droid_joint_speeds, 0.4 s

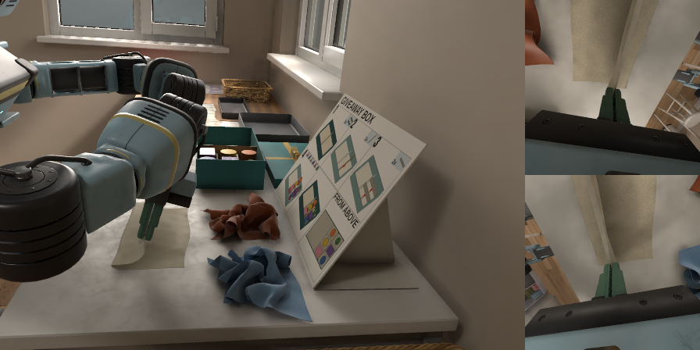R joints 122 29 -82 98 104 -102 -18, 473 -110 66, -27 1 -96, 96 0 -27, 2. L joints 128 29 -89 98 107 -98 -19, 474 113 67, -27 1 -96, -96 -1 27, 2. Torso joints 265. Base. Camera 552 -815 444, 15 92 -35, 99 -14 7

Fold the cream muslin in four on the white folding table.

[-0.12, -0.12, -0.05, -0.37, 0.00, -0.04, -0.24, 0.97, -0.13, -0.13, -0.07, -0.38, 0.04, -0.03, -0.26, 0.97, 0.001, 0.000, 0.000, 0.000]
